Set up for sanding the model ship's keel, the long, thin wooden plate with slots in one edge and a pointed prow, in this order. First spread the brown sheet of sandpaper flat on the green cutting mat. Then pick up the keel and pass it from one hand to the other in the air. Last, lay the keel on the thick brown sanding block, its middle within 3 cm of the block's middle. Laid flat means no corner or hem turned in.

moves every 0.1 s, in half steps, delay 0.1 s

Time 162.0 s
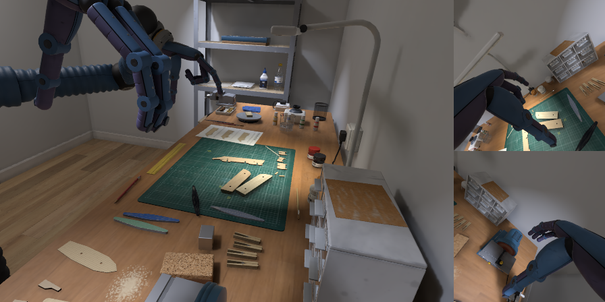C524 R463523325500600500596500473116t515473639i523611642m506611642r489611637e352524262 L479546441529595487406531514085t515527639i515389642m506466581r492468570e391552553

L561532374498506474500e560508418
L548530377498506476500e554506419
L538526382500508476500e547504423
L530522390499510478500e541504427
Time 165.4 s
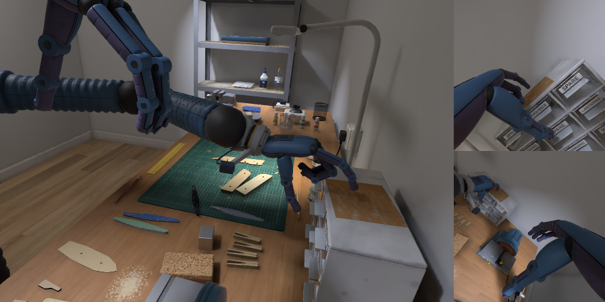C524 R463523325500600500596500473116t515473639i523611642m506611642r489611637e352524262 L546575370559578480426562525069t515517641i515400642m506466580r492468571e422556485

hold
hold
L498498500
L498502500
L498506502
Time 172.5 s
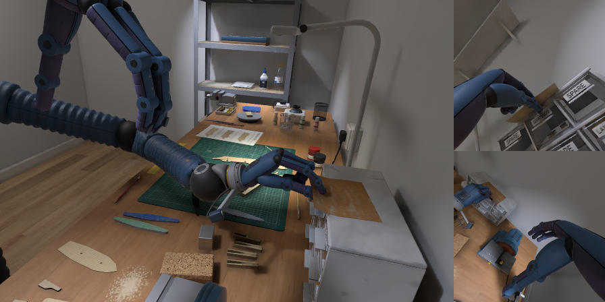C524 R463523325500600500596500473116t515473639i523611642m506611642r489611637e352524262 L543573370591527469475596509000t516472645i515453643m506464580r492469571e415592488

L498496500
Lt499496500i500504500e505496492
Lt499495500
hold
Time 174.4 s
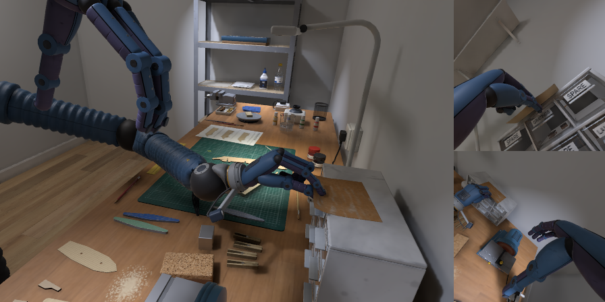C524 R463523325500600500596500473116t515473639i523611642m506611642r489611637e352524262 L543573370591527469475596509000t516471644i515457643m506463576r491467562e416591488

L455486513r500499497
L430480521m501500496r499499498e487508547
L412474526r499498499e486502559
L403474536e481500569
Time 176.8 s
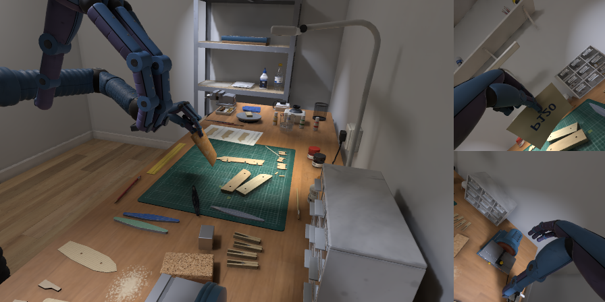C524 R463523325500600500596500473116t515473639i523611642m506611642r489611637e352524262 L476581467575558468447581524000t516471645i515457643m507462571r490464558e347561586

L471538574503502508500
L477558551
L482572529
L485570513
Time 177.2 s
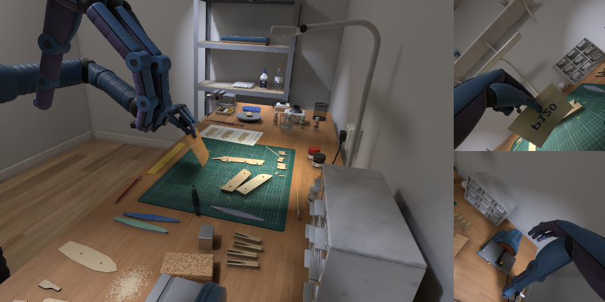C524 R463523325500600500596500473116t515473639i523611642m506611642r489611637e352525262 L470590484570564468442577526000t516471645i515457643m507462571r490464558e333553592

L485560507
L484544505
L482534505
L482526505
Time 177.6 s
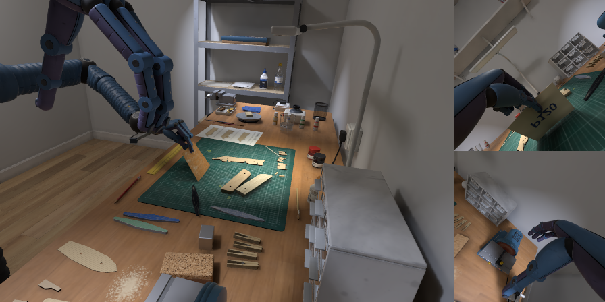C524 R463523325500600500596500473116t515473639i523611642m506611642r489611637e353525262 L467604486570564468442577526000t516471645i515457643m507462571r490464558e332554592

L480524507
L479524509
L479524509
L478524506
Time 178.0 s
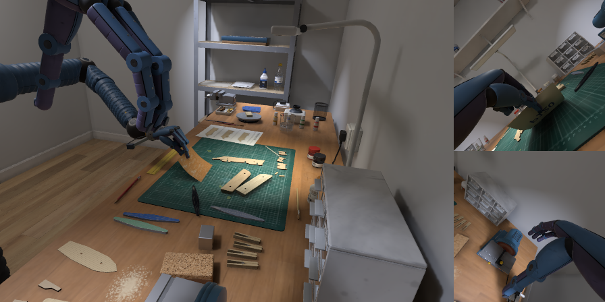C524 R463523325500600500596500473116t515473639i523611642m506611642r489611637e352525262 L463611488570564468442577526000t516471645i515457643m507462571r490464558e331553593

L478524506
L480522507
L482520507
L488512503
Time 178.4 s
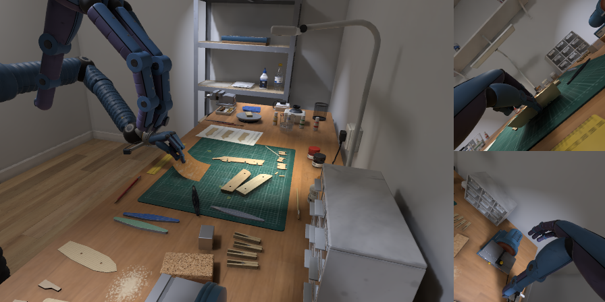C524 R463523325500600500596500473116t515473639i523611642m506611642r489611637e352525262 L459617490570564468442577527000t516471645i515457643m507462571r490464558e329552593

hold
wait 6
Lt499489499i502512494m500500498
L496494500t499491499i501505496m500501501r501502504
Lt499498499i500494498m500502503r501502506
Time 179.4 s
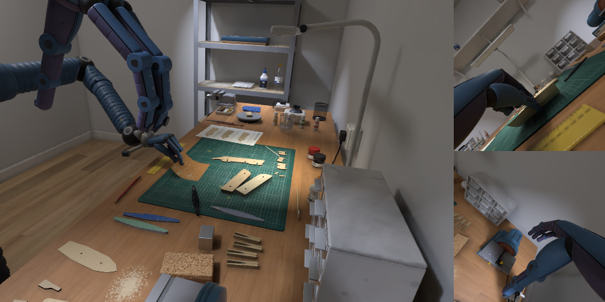C524 R463523325500600500596500473116t515473639i523611642m506611642r489611637e352525262 L458619490570564468442577527000t516471645i515457643m507462571r490464558e329552593

L496494500t499496499i500494499m500504507r501504509
L496494500t498500500i500492499r500503508
L494494500t498505500i500489500m500502505r500501506
L482494505t498506500i500492500m500501504r500500503
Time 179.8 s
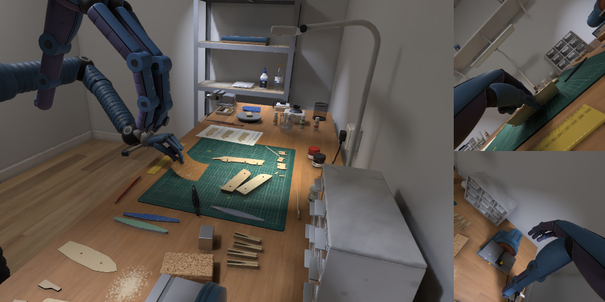C524 R463523325500600500596500473116t515473639i523611642m506611642r489611637e352525262 L457618491570564468442577527000t517468644i515450642m506465576r492469568e328552593

L469492512m500500503
L455482519m500500503e461480509
L448468521
L463438516
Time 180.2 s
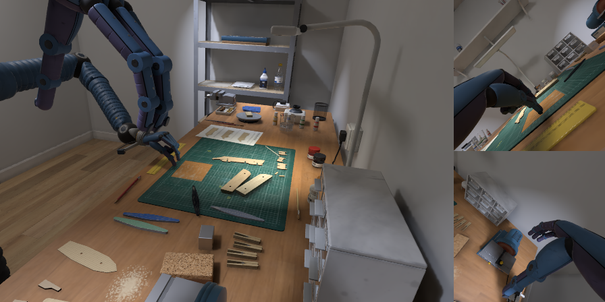C524 R463523325500600500596500473116t515473639i523611642m506611642r489611637e352525262 L451617493570564469442577527004t516473644i515443642m506466577r492469571e323548595

L483416507
L494410502
L496422498m500500503
L496452498
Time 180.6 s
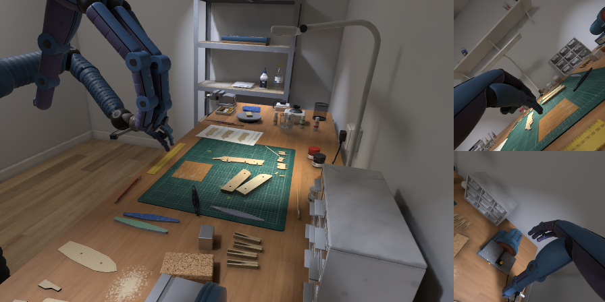C524 R463523325500600500596500473116t515473639i523611642m506611642r489611637e352525262 L446602495570564469442577527004t516473644i515442642m506466577r492469571e312540596

L498480500
Lt499501499m500500503
L498496498
Lt499502499m500500504
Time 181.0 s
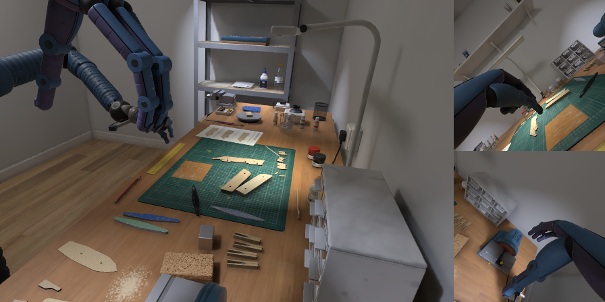C524 R463523325500600500596500473116t515473639i523611642m506611642r489611637e353525263 L446596496570564468442577527003t516472644i515442642m506466578r492469571e310538596

hold
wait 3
Lt499505499i500498501m500499503
Lt499516500i500485503m499496512
Lt499532499i502472504m498487539
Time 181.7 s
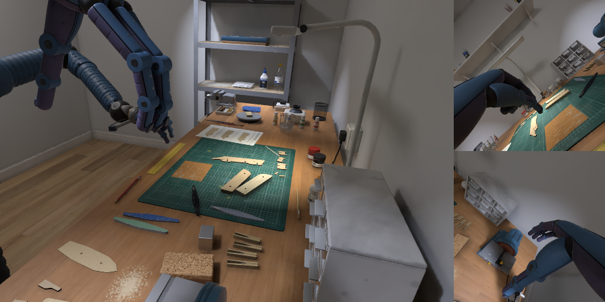C524 R463523325500600500596500473116t515473639i523611642m506611642r489611637e353525262 L446596495570564468442577527005t517473644i515440643m506466582r492469571e310538596

Lt499546495i503460500m498447557
Lt500539493i504469499m498436545
Lt500522495i507477496m502450518
Lt500510497m503471502
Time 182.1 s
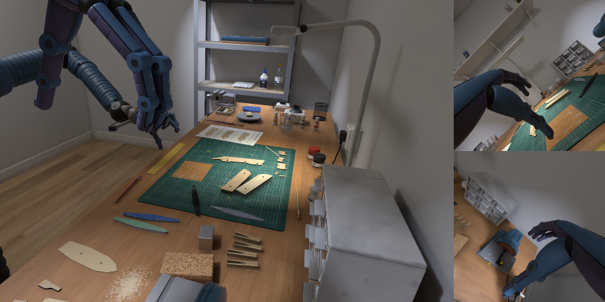C524 R463523325500600500596500473116t515473639i523611642m506611642r489611637e353525262 L446596495570564468442577527104t516521639i519397644m503408643r492469571e310538596

hold
Lt499502500m501492499
Lt499494503i500508500m500506499
L506494500498494502500t500497502i500504500m500504499
